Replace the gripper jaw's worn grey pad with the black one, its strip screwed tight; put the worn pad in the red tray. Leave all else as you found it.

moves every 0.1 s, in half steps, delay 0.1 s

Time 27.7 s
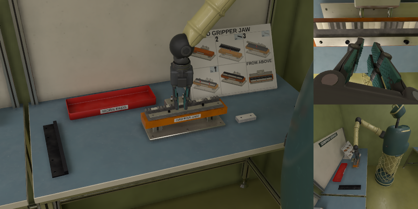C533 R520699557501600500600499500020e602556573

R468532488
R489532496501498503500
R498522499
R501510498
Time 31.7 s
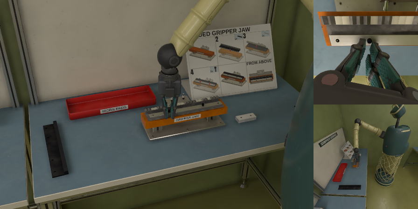C533 R511705551500600500600500500013e591559571

R493502540
R503504532
R510502510
R511500481
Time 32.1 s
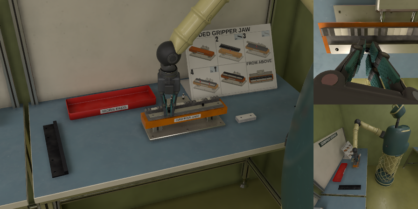C533 R511705557500600500600500500012e592561572

R506498462
R493498468
R484498488
R485500510
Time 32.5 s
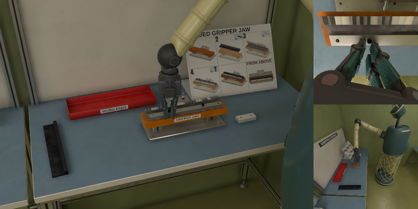C533 R511705551500600500600500500013e591559571

R491500520
R495500516
R499500506
R499500502
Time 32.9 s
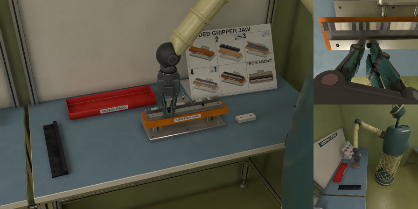C533 R511705554501600500600499500013e591560572

hold
hold
R499500509
R504500514
R507498495
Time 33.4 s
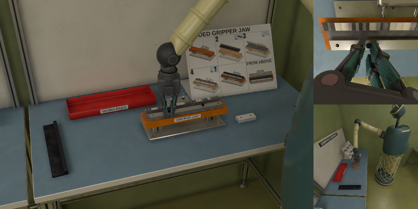C533 R511705554500600500600500500013e592561572

R507498472
R494498474
R483500490
R485500519
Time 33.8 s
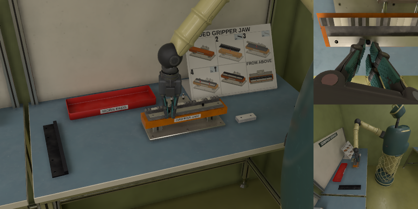C533 R511705552500600500600500501012e591559571

R491500539
R502500533
R510500510
R510500478
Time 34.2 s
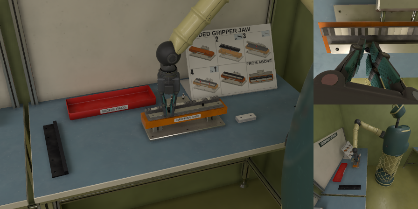C533 R511705557500600500600500500013e593561573

R504498461
R493498468
R484498488
R485498519
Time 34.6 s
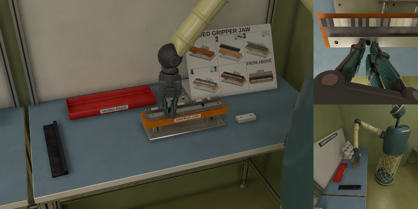C533 R511705552500600500600500500012e591559571

R491498539
R500500532
R509500508
R510500478
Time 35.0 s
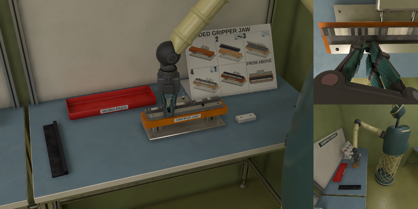C533 R511705557501600500600499500013e593561573

R506498462
R494498471
R483498490
R485500519
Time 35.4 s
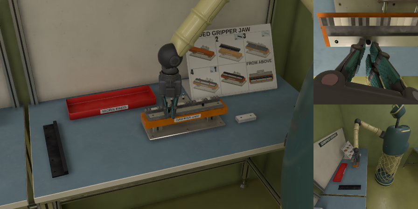C533 R511705551500600501600500501012e591559571

R491500539
R502500533
R510500510
R512500479
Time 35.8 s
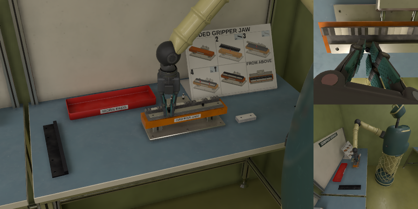C533 R511705557500600500600500500013e593561573

R504498461
R492498470
R482500492
R484502512
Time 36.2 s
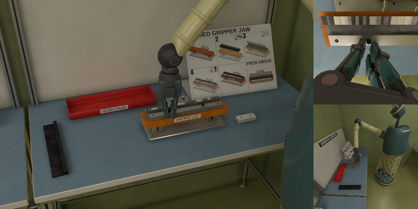C533 R511705551500600500600500501012e591559571

R492500521
R496500514
R500500504
R500500500
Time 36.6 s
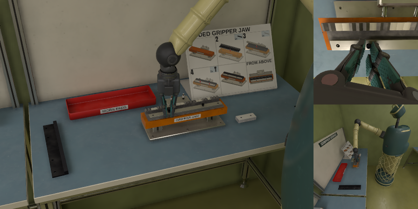C533 R510705554501600500600499500014e591561572

hold
R500500500
hold
R500500500
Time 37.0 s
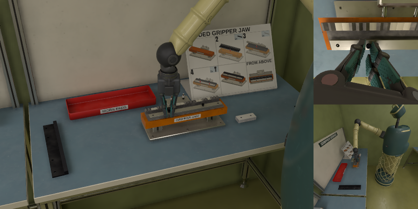C533 R511705554500600500600500500013e592560572

R501500503
R501500510
R503500511
R508500491
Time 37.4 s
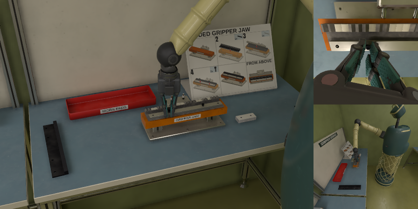C533 R511705555500600500600500501012e592561572

R506498469
R493498473
R482500492
R486500520
